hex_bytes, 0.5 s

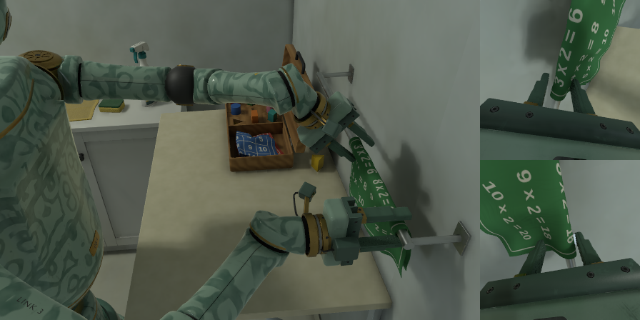R 238 486 450, 100 0 8, 0 -100 0, 53. L 223 477 660, 74 67 4, -67 74 -4, 38. Base. Camera 805, -2 60 80, 100 4 0

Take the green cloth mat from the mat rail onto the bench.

7FC868807800800800A627FF80780C800800800AD7800800800
